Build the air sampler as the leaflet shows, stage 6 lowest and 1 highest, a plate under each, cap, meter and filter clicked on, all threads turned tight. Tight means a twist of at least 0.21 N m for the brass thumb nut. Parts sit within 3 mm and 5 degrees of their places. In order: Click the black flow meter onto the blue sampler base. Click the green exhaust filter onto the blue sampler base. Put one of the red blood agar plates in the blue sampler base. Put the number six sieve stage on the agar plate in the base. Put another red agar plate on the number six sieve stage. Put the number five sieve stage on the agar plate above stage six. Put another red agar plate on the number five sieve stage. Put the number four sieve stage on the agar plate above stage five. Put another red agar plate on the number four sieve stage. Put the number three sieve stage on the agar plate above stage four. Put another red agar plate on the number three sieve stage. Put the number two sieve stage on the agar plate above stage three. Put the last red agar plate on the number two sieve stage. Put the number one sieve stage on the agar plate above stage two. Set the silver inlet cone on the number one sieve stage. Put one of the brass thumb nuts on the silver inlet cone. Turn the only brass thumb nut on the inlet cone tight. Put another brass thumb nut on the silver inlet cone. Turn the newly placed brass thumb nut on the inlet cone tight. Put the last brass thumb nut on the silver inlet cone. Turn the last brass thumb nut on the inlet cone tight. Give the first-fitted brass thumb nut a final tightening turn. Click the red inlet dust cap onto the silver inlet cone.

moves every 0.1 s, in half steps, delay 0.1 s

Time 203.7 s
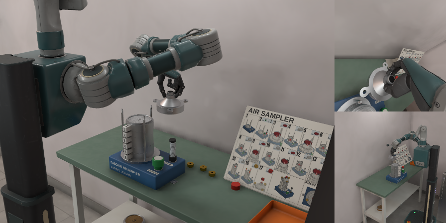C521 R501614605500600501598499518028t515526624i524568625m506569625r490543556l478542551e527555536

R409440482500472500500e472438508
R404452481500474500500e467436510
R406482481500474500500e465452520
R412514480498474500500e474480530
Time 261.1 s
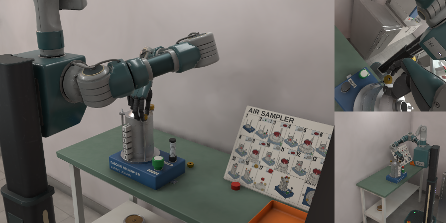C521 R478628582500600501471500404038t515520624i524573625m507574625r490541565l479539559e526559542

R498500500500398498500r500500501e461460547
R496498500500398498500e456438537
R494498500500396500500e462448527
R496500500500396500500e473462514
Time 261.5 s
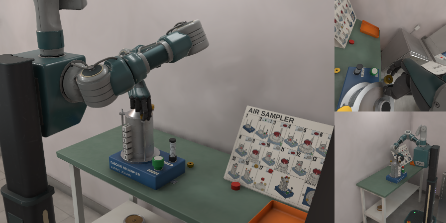C521 R478628583500600501544501410038t515520624i524573625m507574625r490540566l479539559e518551552

R498500498500396498500e482470503
R498498498500398498500
R496498500500398498500i500498500m500499500
R494500500500428500500t500506500i500494500m500494500
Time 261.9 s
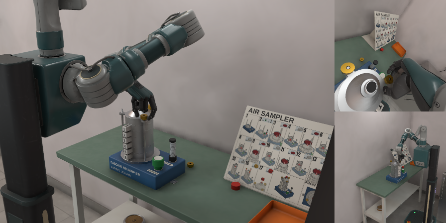C521 R478628582500600500590500456038t515520624i524573625m507574625r490540566l479540559e514544553

R496500500500468500500t500511500m500489500
Ri500494500m500495500
Rt500503500i500495500m499500500
Ri500499500m500498499
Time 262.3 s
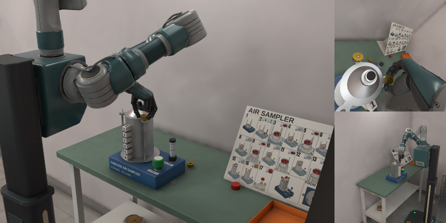C521 R478628583500600500599500488023t515529624i524566626m507568626r490540566l479540559e515544551

Rt501515495i499492497m499489496r500500498l500500499
R496498498500500500500t502524492i498488496m500485495r500500497l500500497
Rt501516495i498492497m500490496
R496498498t501519494i498491498m500488496r500500497
R496498498500530500500t501523491i498489496m499486494r500500497l501501498e493498509
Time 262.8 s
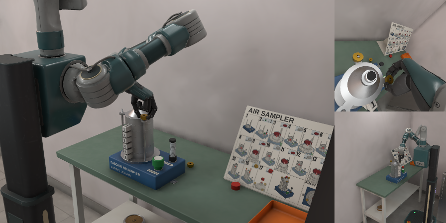C521 R478629583499600500599501488019t516531624i524564625m506567625r490540563l479540557e515544551

R496498498500570500500t502525490i498488496m499485494l501501498
R496498498500596498500t502527489i498487495m499484493r500500497l501501498
R496498496500604500500l500500498
R496498496500606500500t501524490r499500497l500500498e508514499
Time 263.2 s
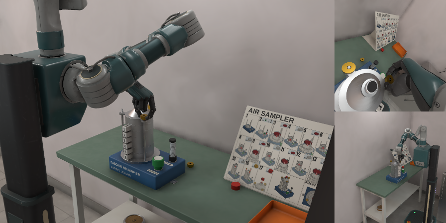C521 R478628583500600500590500457018t516532623i524564625m506567625r491540561l479540555e514545554

R496498496500606502500t501523491i498488496m500485494l500500498
R494498496500604502500t500522491i498489496r500501498
R494498496500604502500t500521492i498489497m500486495l500501498e526514470
R494498496498606502500i498490497
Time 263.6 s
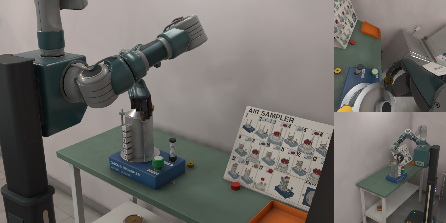C521 R479629583501600500536500407018t517532623i524564625m506566625r490540558l479541552e517548552

R492498497500606502500t499520492m500487495r499501499
R492498497500606502500t498519493i498491497m500488495r499501499e536510439
R492498499500606502500i498492497e535504429
R492498499502606502500t498519494i498493498m499490496r500502499e534504419
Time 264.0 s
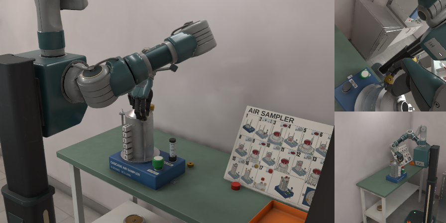C521 R479629582501600500463500407019t517530624i524563625m507565625r490541557l478542551e523550542

R492498499502604502500e532504414
R492498501502604502500e533518403
R492498503500606502500t499520493i499494498e531528398
R494498502502606502500e525532394
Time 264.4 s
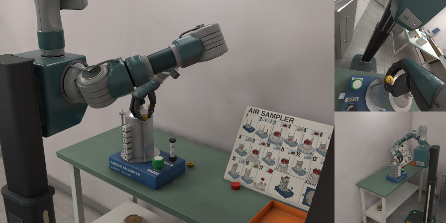C521 R479629581500600500406500466019t516529624i524562625m506565625r490543556l478542551e529551525

R494498502502606500500e517532395
R494498502502600500500t500522493i499494498m500490496
R494498504502594502500t500522492i499493498m500489496
R494498504502576502500t500514496i499496499m500493498e496492444
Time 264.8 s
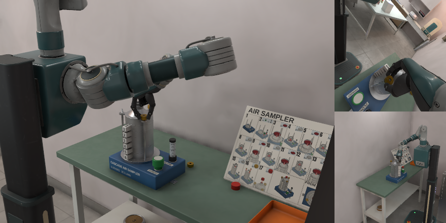C521 R478629581501600499408501539019t515530624i524562625m506565625r490543556l478542551e533556505

R496496504502544502500t500502500i500499500m500499500
Rt500499500i500501500m499500500
Rt501499500i500502500m499501500e503516490
R496498502502486498500t500499500i500503500m500502500e508532495
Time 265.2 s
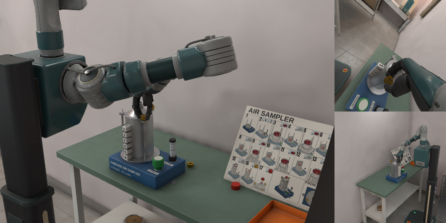C521 R478629582499600499427500569022t515527624i524562625m506566626r490543556l478542551e532554499

R498500498502452498500t500499499i500503500m500504500e513554513
R500500498500422500500t499495499i500508500m500507499r500498502l500499502
R498502500498406500500t499494500m500506500r500499504l500499503
R496500502500398500500t499496500i499506500r500498507l501498506
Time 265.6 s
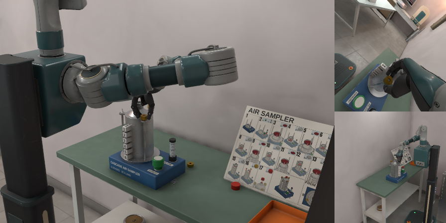C521 R478628582500600500410500544029t516524624i524567625m506569625r490543556l478541551e534562503

R496500500500396500500l500499504
R496498498500396500500r500500504
R496500498500396498500i500501501r500500502l500500502
R498500500500396498500r500500502
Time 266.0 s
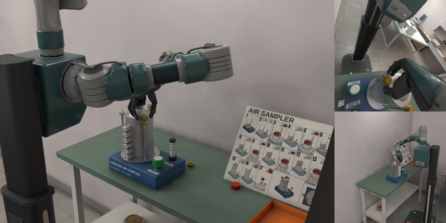C521 R478629582499600500402499481037t515520624i523572625m506573625r490541562l478540556e533563521

R498500500500396498500r500500502e470484586
R498500500500396498500r500500502l500500502
R496500500500396498500r500499501
R496500500500396498500r500499501e466486563
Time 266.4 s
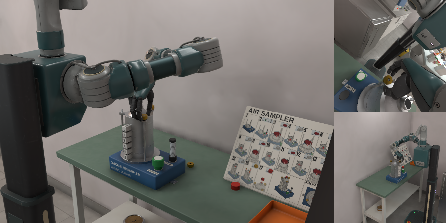C521 R478629582500600500450500413038t515520624i524573626m506573625r490541565l478539558e528561539

R496500500500396498500l501500501e460458555
R496498500500396498500e455436545
R496498500500396498500e456438535
R496498500500398498500e465450522
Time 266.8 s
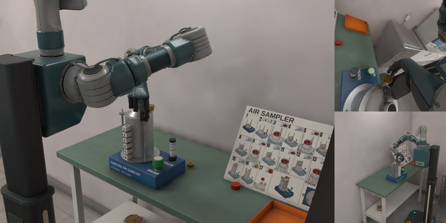C521 R478629582500600500523500403038t515520624i524573626m506573625r490540566l479539560e519554551

R496500500500398500500e469450510
R498500498498396500500
R496498498500396498500e495474488
R496498498500404498500t500502501i500496500m500497500
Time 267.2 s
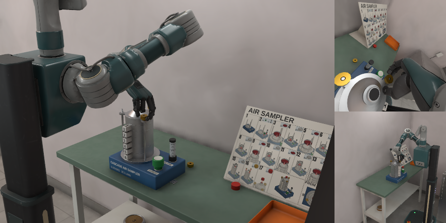C521 R478629582500600500584500445038t515520624i524573626m506573625r490540566l479539560e513544554

R496498498500440500500t500507501i500494500m500491500
R496500500500478500500t500510501i500494500m500495500
R496500502t500505500i500493500m500495500
Rt500503500i500497500m500499500
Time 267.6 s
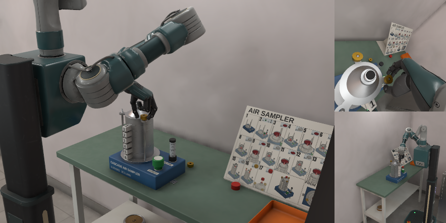C521 R478628582500600500599500488030t515524625i524569626m506568626r490540566l479539560e514542551

R496500500500500500500t501508497i499495498m500494498r500500499l500500499
Rt502517494i499492497m500490496r500500497l500500497
Rt502523492i498488496m500487495
Rt503525490i498487495m500486494r500500497
R496498498500508500500t503528488i498485495m499484493r500500497l501501498
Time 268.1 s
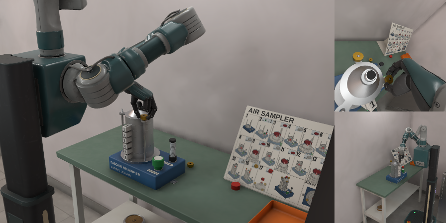C521 R478629582500600500599500488020t515531624i524565625m506567625r490540564l479539558e514542551

R498498500500542500500t503529488i498484495m499483493l501501498
R498498500500580500500r500500497l501501498e491508519
R498498500500600500500t503528488i498485495m500484493r500500497l500500498
R498500498500604500500t503526490i498487496m500485494l500500498
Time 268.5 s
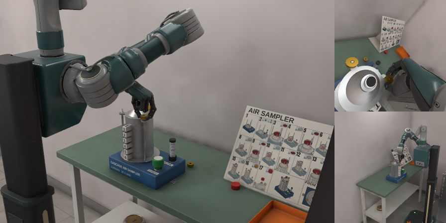C521 R478629583500600500595500469019t515531624i524564625m506566625r490540561l479540555e513543553

R498500498500604502500t502523491i498488496m500486495r500501497l500500498
R498498498500604502500t502520492i497489496m499487495l500501498e515514487
R496498498500602500500t502519494i497490497m499489496
R496498498500602500500t502518494i498491497r499501499l500501498
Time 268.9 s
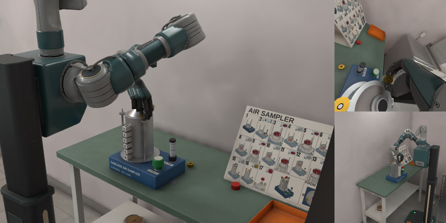C521 R478629583500600500539500408019t515531624i525564625m506566625r490541558l479541553e515546553

R496500496500604500500t501518494m500490496
R496500498502604502500r499501499e534510447
R496498498502602502500t500520493i498490497r500502499
R496498498500602500500t500521492m500490496
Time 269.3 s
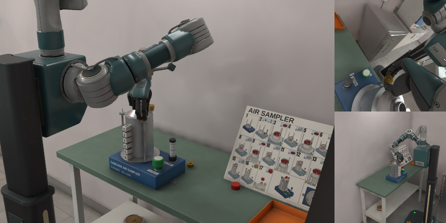C521 R479629582500600500466500406019t517530624i524565625m506565625r490542556l478542551e521548545

R494498498500604500500
R494498498500604500500
R494498498502604502500t500522492i498489497e533520401
R494498498502602500500t500523492m499489496e533534393
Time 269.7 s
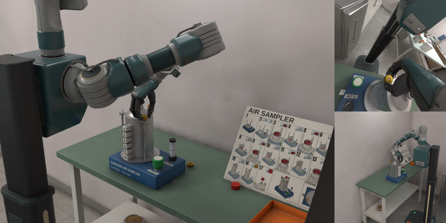C521 R479629582500600499411500455020t516530624i524564625m506565625r490543556l478542551e528550529

R494498498502602500500e526538390
R494498500502602500500e515526397
R494498500502596500500t500522492i498491497m500491496
R494498500502590500500t500520493i499492497
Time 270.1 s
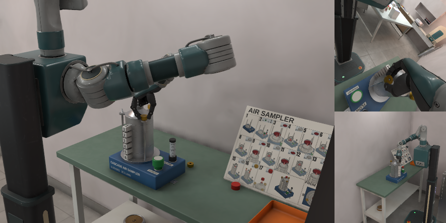C521 R478629582500600499404500528019t515530624i524564625m506564625r490543556l478542551e533556508

R494498502502566500500t500510498i499496499m500496499
R494498502502532500500t501500500i501500500m499500500
Rt501500500i500502500m500501500e501510490
Rt501500499i500503500m500502500
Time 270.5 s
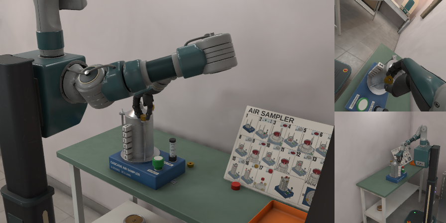C521 R478629582499600500426500568021t514528624i524563625m506565625r490543556l478542551e532552499

R498500498500474498500t500500499i500503500m500503500e510540501
R498500498500436498500t500499499i500504500m500504500e516560525
R500502500500410498500t500495500i500507500m500506500r500499502l500499501
R498500500500400500500r500498506l500498505
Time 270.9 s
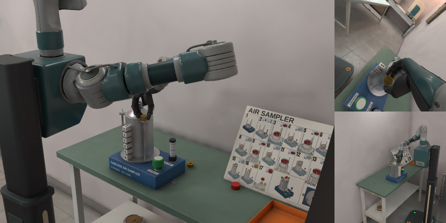C521 R478629582500600500415500553027t515525624i524567625m505568625r490543556l478542551e534559501

R496500500500396500500m501504500r500498504l500498504
R496500498500394500500r500497504l501499506
R496500498500394498500r500498504
R496498500500396498500l501500504
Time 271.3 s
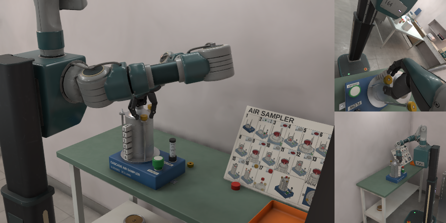C521 R478629582499600500402499482037t515521624i524573625m506573625r490541561l478539555e534563519

R496498500500396498500l500500502e474492588
R498500500500396500500r500500502e466482587
R498500500500396498500r500501501l500500501
R498500500500396498500r500501501
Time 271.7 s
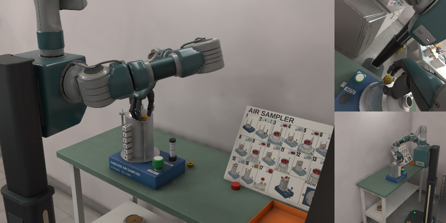C521 R478629582499600500441499419038t515520624i524573625m506573625r490539564l478539559e528561538

R496500500500396498500r500501501e466480557
R496500500500398498500e461460549
R496500500500396498500e457438539
R496498498500396500500e458442529
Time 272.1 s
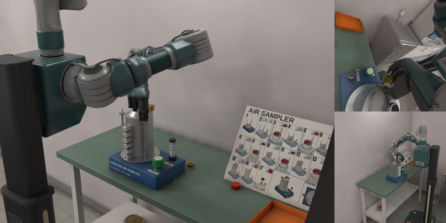C521 R478629582500600500504500400038t515520624i524573625m506573625r490540566l479539560e521556550

R496498498500396500500e469456516
R496500500500398498500t499499500
R496500500500398498500
R496500500500396500500e505486484
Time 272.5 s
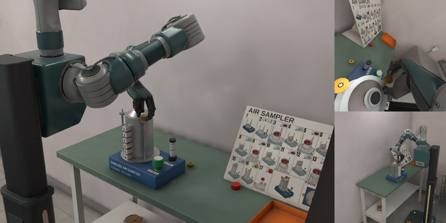C521 R478629582500600500577500437037t516521624i524573625m506573625r490540566l479539560e514546554

R496498498500416500500t500504500i500496500m500496500
R496498498500456498500t500510500i500491500m500490500
Rt500504500i500499500m500499500
Rt501515497i499494499m500493498r500500498l500500498
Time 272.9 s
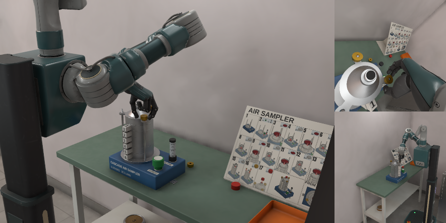C521 R478629582500600500599500487034t515522624i524571625m506571625r490540566l479539560e515544551

R496500500500500500500t503526491i498489497m499488495r500500497
Rt504535484i498482494m499482492l501500497
R498498498t503526489i499488496m499486494r500500497
Rt502522492i499488497m500486495r500500497l501501498
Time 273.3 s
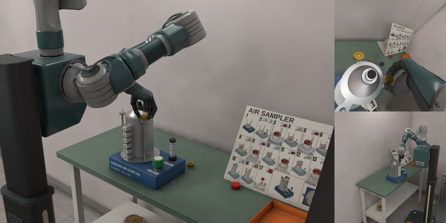C521 R478629583500600500599500490019t516532623i523565624m506567624r490540563l479539558e515544551

Ri498489497l501500498
R498498498500520500500r500500497l500500498
R500500498500558502500
R500500500500590502500t502523491r500501497l500500498
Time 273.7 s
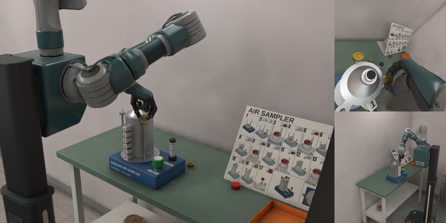C521 R478629582500600500599500488019t516531623i524565625m506567625r490540561l479540555e515544551

R500500498500602500500t501521493i498491498m500489496l500501498e499514510
R498500498500604500500t502523491i498490497m500487495l500501498
R498500498500604500500t502526489i498488496m499486494r499501498l500501498
R498500496500604502500t502525490m499486495
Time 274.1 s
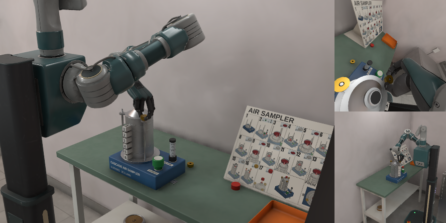C521 R478629583500600500566500425019t516531623i523565625m507567625r491541558l479541553e515547554

R498500496500604502500i498489496m499487495r499501499l500501499e522512474
R496500496500604500500t502527489i498488496m500486495r500502499
R496498496500602500500
R496500496502602500500
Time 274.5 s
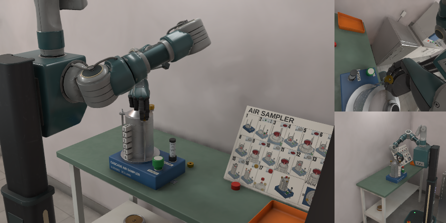C521 R479629582500600500506500400019t516531623i523564625m506566625r490542556l478541551e520550549

R496500496502604502500e534508435
R494500498500604502500t501526489
R494500498500602500500
R494500498502602500500t501525490i499489497m499488495
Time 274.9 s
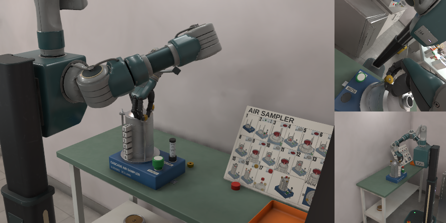C521 R479629582500600499429500430019t516531624i523564625m506566625r490543556l478542551e526552536

R494500498502604500500
R494498500502604500500e523518398
R494500500502604500500i498490497m500488495e519528396
R494500500502600500500t501524491e513530401
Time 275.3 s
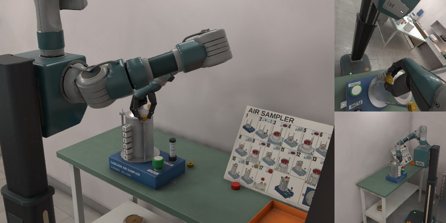C521 R479629582500600499400500497019t516531623i524564625m505565625r490543556l478542551e532553517

R496498500502596500500e504520414
R496498502502584500500t500517494i499493498m500492497
R494498502502550500500t500505498i500498499m500497499
R496498502502518500500t500499500i500501500m500501500e501506480
